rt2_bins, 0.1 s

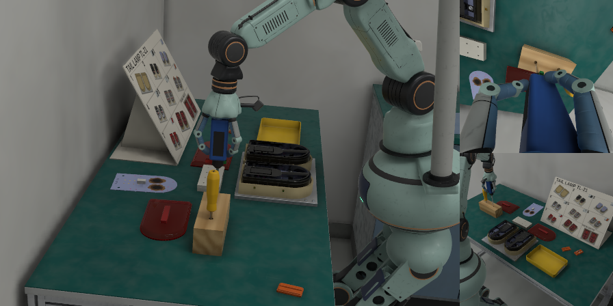R 466 296 215, 3 6 -100, 19 98 6, 35, tips 0 -21 143, 30 5 145, -20 17 145. Base. Camera 321 1789 871, 7 -91 -40, -99 -10 6

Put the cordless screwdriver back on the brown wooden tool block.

0 128 128 125 128 128 128 219 128 128 128 128 128 128 128 128 128 128 128 128
